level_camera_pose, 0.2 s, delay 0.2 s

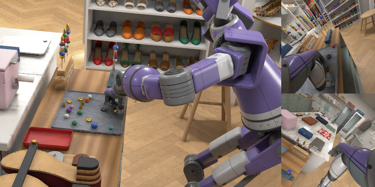R -40 459 1971, 0 100 0, -100 0 7, 96, tips 15 -12 123, 21 106 124, 4 106 125, -13 107 122. L -18 874 1528, -1 100 2, 44 3 -90, 6, tips 17 -31 106, 18 -60 108, 6 -44 73, -10 -40 65. Base. Camera 879, 4 46 89, 100 -9 0
R490615743500600500400500507096t500500500i500500500m500500500r500500500 L496719632499600502544503410006t500500500i500500500m500500500r500500500 B500500500

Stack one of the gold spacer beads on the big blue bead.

L495710635499600502545503411000t500497498i501504499m500500496r500500496
